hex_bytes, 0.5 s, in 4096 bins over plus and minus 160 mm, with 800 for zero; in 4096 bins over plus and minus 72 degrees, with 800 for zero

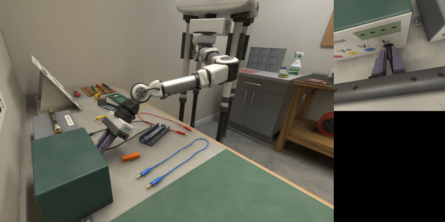R -204 326 425, -54 72 -44, -62 0 78, 13. Base. Camera 372, 1 40 92, 100 -3 0

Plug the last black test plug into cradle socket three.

89486F6BE8058077FBC67800800800
